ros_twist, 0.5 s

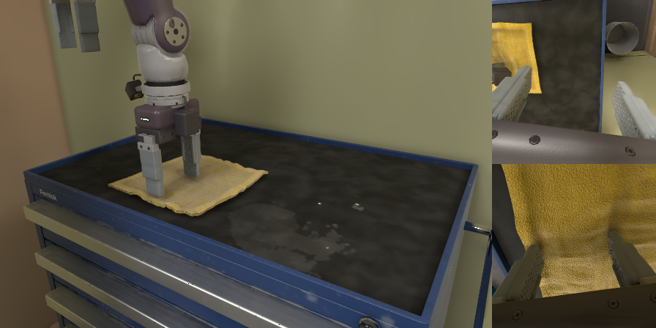R 463 -166 25, 0 0 -100, 96 28 0, 76. L 413 29 226, 0 0 -100, 0 100 0, 94. Camera 167 -679 274, 61 70 -36, 75 -66 -1

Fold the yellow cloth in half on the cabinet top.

right_twist: {linear: {x: 0.081, y: 0.106, z: 0.054}, angular: {x: 0.00, y: -0.01, z: 1.28}}
right_gripper: {position: 0.052}
left_twist: {linear: {x: 0.000, y: -0.001, z: 0.000}, angular: {x: 0.00, y: 0.00, z: 0.00}}
left_gripper: {position: 0.094}
